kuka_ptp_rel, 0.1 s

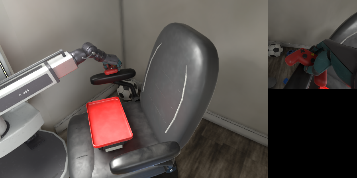R joints -74 103 92 1 -57 19, 220 684 717, -15 22 -96, 51 85 12, 52, tips 18 12 123, 21 80 123, 4 77 123, -13 75 120, -28 73 107. Torso joints 261. Camera 935 -46 1345, -47 63 -62, 80 60 -1

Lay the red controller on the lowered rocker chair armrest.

PTP_REL {A1 1.74, A2 1.59, A3 0.3, A4 1.61, A5 -1.95, A6 -1.73}
GRIP(36.9)
SET_thumb({thumb_x -0.1, thumb_y -4.1, thumb_z 1.0})
SET_index({index_x 0.0, index_y 1.9, index_z 0.0})
SET_middle({middle_x 0.0, middle_y 0.9, middle_z 0.0})
SET_ring({ring_x 0.8, ring_y 1.0, ring_z 0.0})
SET_little({little_x -0.1, little_y 2.1, little_z -0.1})
